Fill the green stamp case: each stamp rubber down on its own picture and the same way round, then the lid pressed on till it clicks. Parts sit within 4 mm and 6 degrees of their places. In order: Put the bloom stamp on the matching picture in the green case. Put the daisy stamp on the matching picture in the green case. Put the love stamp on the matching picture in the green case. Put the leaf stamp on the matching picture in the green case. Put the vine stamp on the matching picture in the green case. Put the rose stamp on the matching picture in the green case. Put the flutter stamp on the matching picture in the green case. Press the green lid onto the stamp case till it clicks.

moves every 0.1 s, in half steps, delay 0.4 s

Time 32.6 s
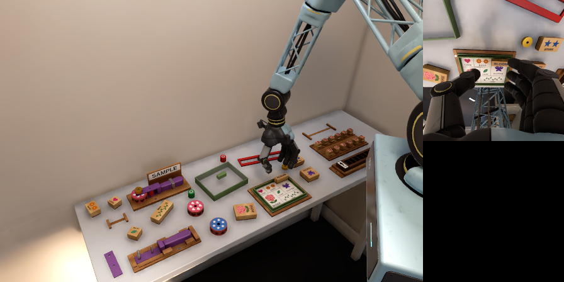C536 R559695488511599496585493552054t500461676i530536678m500538678r470536678e586519472

R410500480515488503500m500498500
R417500481515490503500
R420498481514490504500
R424498484514490504500
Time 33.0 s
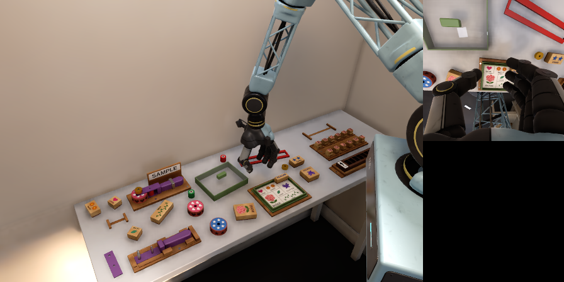C536 R539694484509599506581490558050t500463676i530535678m500536678r470535678e565516462

R424500484514490504500
R423500482514490504500
R424500484514490504500
R427500485515490503500
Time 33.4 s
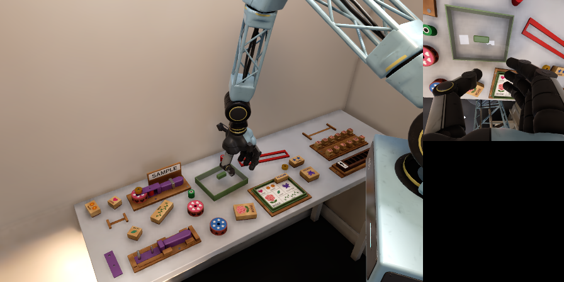C536 R523694481505599516577486562048t500463676i530535678m500534678r470535678e543515448

R428500484515490503500
R427500482515488505500
R426498483515488505500
R424500484515488505500
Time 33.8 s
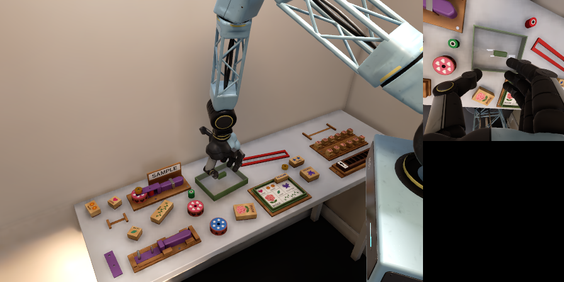C536 R508694478502597525573482566048t500463676i530535678m500534678r470535678e525518431

R418500482516490504500
R413500481517488506500
R404502477518486508500e440548375
R394502476520484507500
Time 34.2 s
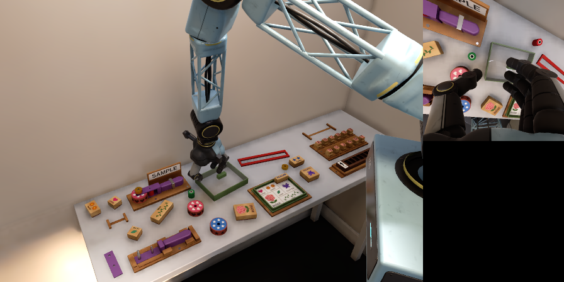C536 R495694475496595532569479569048t500463676i530535678m500534678r470535678e509523410

R387502475521484509500
R380502472522482510500
R386500474522484510500
R387502475520484511500
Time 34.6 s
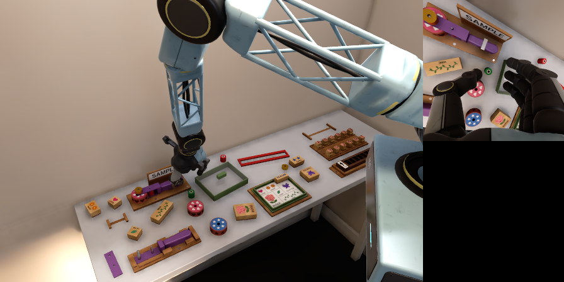C536 R476694471489590542564474572048t500463676i530535678m500534678r470535678e498531388

R388502477520484511500
R385504476520484511500
R384502475520484511500
R387504475518486511500
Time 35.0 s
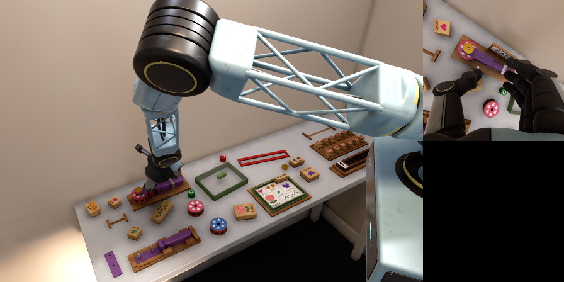C536 R452694466478582552557468575048t500463676i530535678m500534678r470535678e491545365

R388504477516486512500
R388508477516486512500
R388514477516486512500
R393522479516488512500
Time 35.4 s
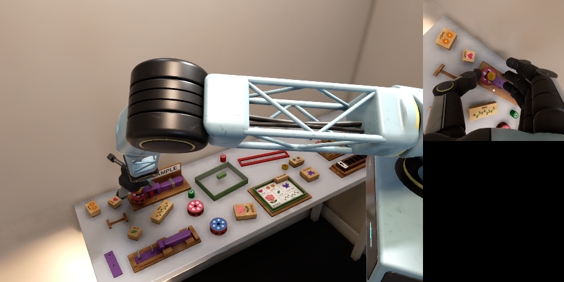C536 R429694460467574559552462577048t500463676i530535678m500534678r470535678e489561349

R401534481513488511500
R422544485512490509500
R452548493508492507500
R478542499505494504500
